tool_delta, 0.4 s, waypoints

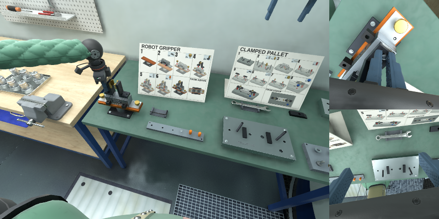R 463 225 658, 0 100 0, 99 0 -15, 110. L -302 539 601, 0 100 -1, -22 1 98, 9. Base. Head 8 49. Camera 1554, 0 76 64, 100 0 0

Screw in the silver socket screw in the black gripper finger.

R500500500500500500500 L500500500500501568491 B500500500 E500500
